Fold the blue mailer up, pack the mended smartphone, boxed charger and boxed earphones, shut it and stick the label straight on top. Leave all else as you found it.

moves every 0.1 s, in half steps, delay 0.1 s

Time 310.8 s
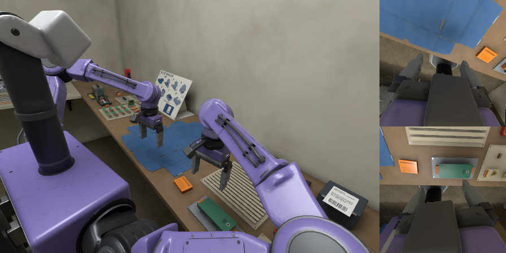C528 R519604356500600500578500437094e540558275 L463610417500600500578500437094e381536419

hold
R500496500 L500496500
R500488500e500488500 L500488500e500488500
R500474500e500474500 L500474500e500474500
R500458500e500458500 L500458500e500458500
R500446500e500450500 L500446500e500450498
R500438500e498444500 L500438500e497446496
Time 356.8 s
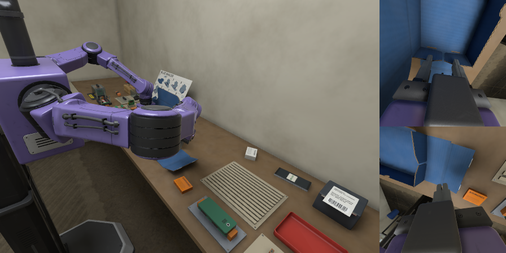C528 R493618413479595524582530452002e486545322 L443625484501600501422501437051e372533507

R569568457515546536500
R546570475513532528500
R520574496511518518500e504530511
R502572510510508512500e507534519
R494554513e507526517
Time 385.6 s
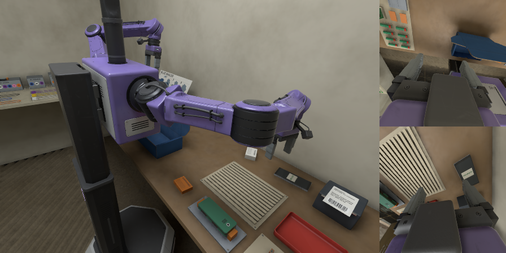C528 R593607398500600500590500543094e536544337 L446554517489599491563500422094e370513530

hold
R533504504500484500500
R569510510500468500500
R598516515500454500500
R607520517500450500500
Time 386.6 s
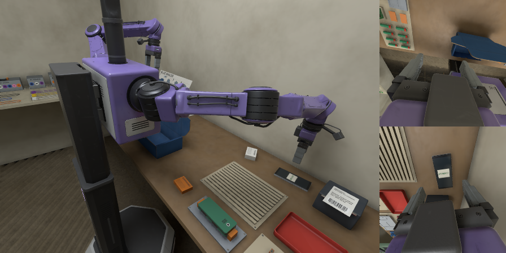C528 R620611402499600500564501577094e547542361 L446554517489599491563500422094e370513530

hold
hold
hold
hold
R502530500500504500500
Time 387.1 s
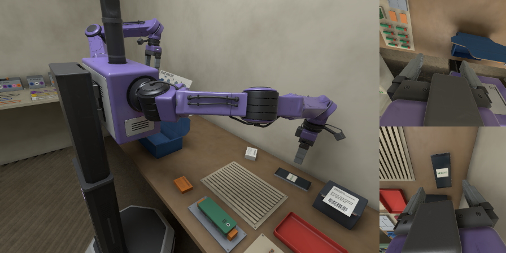C528 R620611402500600500564500577094e547543362 L446554517489599491563500422094e370513530

R504560499500508500500
R504590497500510500500
R502598500e507542519
R500600500e506548521
R500592500
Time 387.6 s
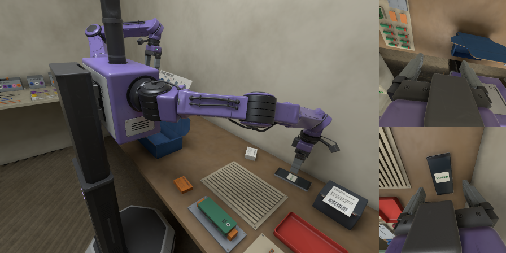C528 R621626402500600500567500574094e548547365 L446554517489599491563500422094e370513530

R500564500
R500532500
hold
hold
hold
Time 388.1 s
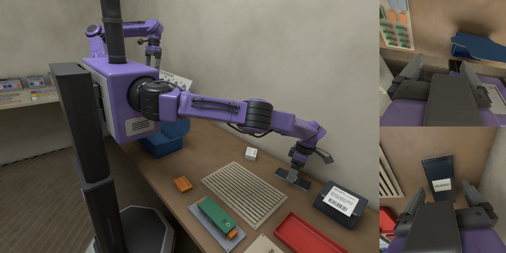C528 R621637402500600500567500574094e549554369 L446554517489599491563500422094e370513530

hold
hold
R500510500500502500500
R498520498500502500490
R498528498
R498526498500502500500
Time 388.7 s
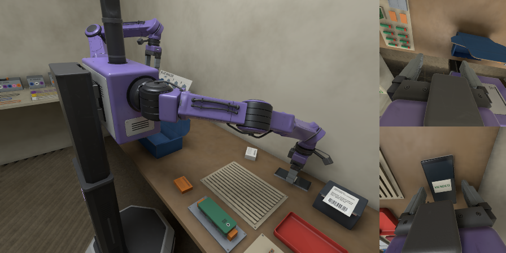C528 R621638402500600500568500573084e549554369 L446554517489599491563500422094e370513530

R500518500
hold
hold
R500500500500500500472
hold
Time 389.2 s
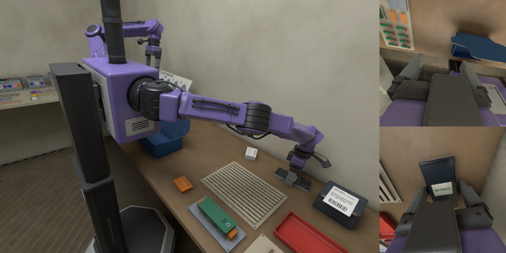C528 R621641402500600500568500573084e549556370 L446554517489599491563500422094e370513530

hold
hold
R500500500500500500490
R500500500500500500490
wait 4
R500478500
R500452500
R500416500
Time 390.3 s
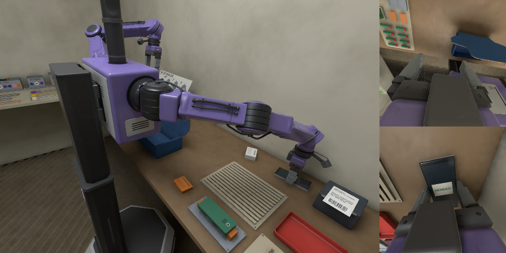C528 R621640402500600500568500573068e549556370 L446554517489599491563500422094e370513530

R498390500
R498376500
R492376503e492454469
R458410518e485464450
R417448535498502500500
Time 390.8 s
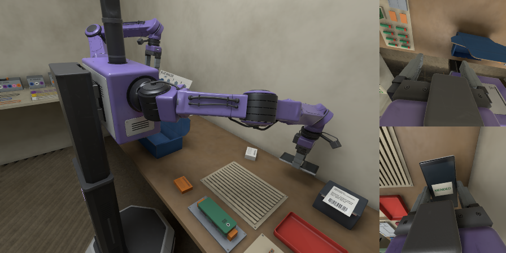C528 R620617402500600500568499573068e548545363 L446554517489599491563500422094e370513530

R385478549
R372486554500504502500
R370486556
R372488554500504502500
R372488556e487498472
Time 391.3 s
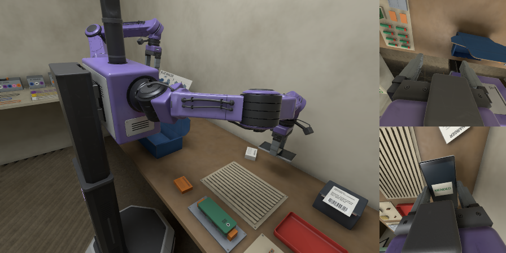C528 R596611412501600500570499571068e543540350 L446554517489599491563500422094e370513530

R372490554500504502500
R372488556
R372488554500504502500
R372488556
R370488554
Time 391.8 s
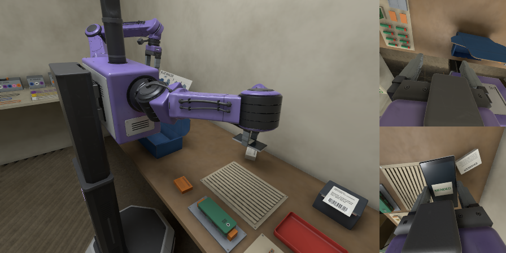C528 R569609424501600500572499570068e541539346 L446554517489599491563500422094e370512530

R372488556500502502500e510480531
R377488551500504502500e511478537
R413492536e510486531
hold
hold
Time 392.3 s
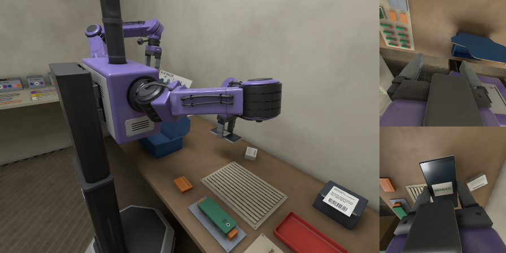C528 R544607434500600500573500568068e543534352 L446554517489599491563500422094e370513530

hold
R500500500
B499500500
B492500500
B480500500
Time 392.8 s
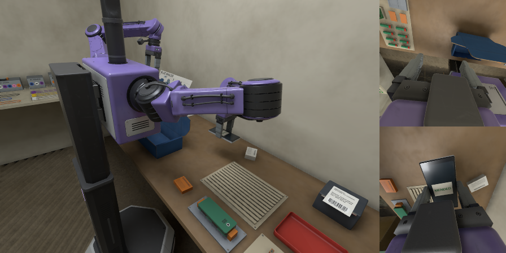C528 R544607434500600500573500568068e543535352 L446554517489599491563500422094e370513530

B464500502
B451499508
B441499509
B436498508
B435498506
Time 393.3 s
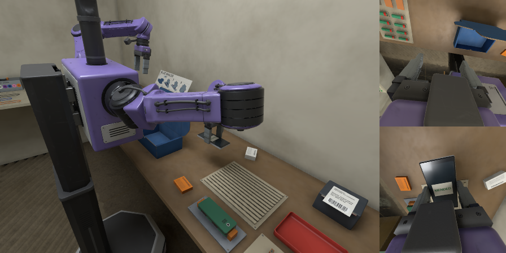C528 R528607419500600500574500567068e528535339 L431554503489599491562500421094e357513519

B439498505
B446498502
B457498501
B472498500
B487498498
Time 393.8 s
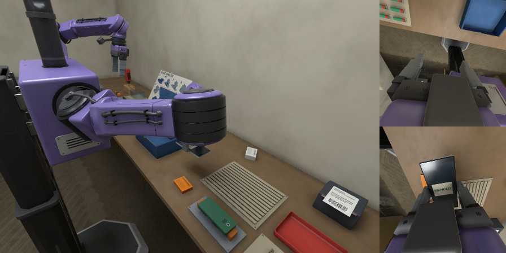C528 R506607403500600500573500568068e506535323 L408554486489599491563500422094e333513501

hold
hold
hold
hold
hold
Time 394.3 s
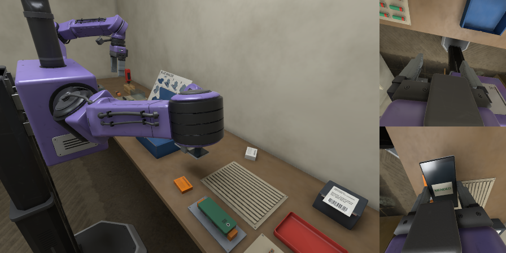C528 R506607403500600500573500568068e504535321 L408554486489599491563500422094e331513499

hold
hold
hold
hold
hold
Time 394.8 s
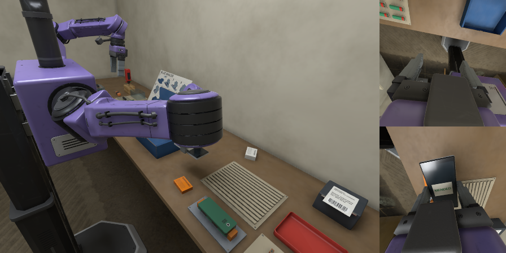C528 R505607403500600500574500568068e504535320 L408554486489599491563500422094e331513499

R468502526 B500500500
R441508555500502500500
R422510585
R422508595500502500500e518472613
R425506601e511478620
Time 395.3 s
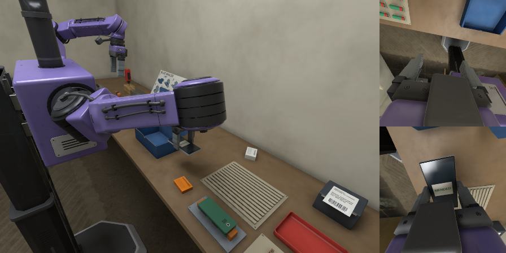C528 R496608412500600500574500567068e506531329 L408554485489599491563500422094e331513499

R426504599502502500500e504484621
R426504599502502500500e495484621
R426504599502504500500e487488620
R425506601e479494620
R425504603e472500617
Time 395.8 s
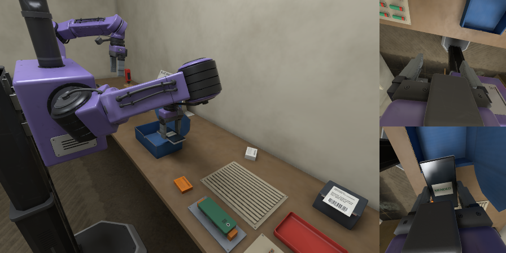C528 R481610433501600499575500566068e506527356 L408554485489599491563500422094e331512499

R427504601502502502500
R429502600
R428504598502504500500
R430504596e447512599
R449502568
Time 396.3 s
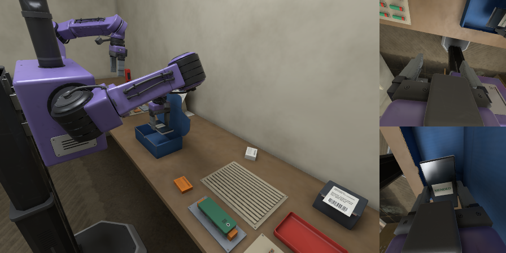C528 R465611455500600500577500564068e498527381 L408554485489599491563500422094e331513499

hold
hold
R502498500500500502500
hold
hold
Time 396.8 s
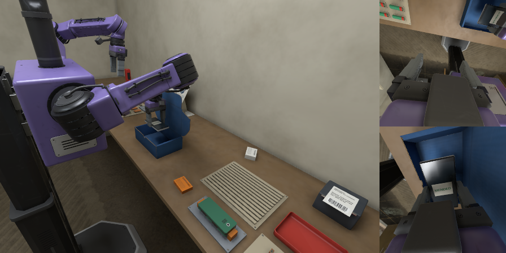C528 R461611461500600500577500564068e494529389 L408554485489599491563500422094e331513499

R498526500
R500554498
R501578496
R504584497e502546514
R502586500e501552516
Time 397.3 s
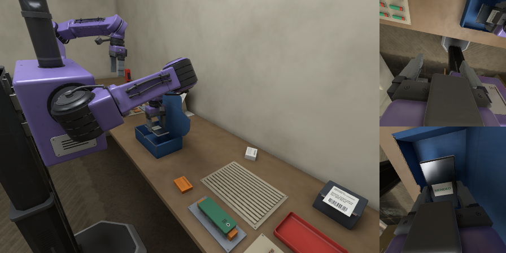C528 R461622461500600500577500564068e493534391 L408554486489599491563500422094e331513499

R500586500e499554516
R498576500e497546515
R500562500e496536511
R500546500e497526507
R502532500e499522504
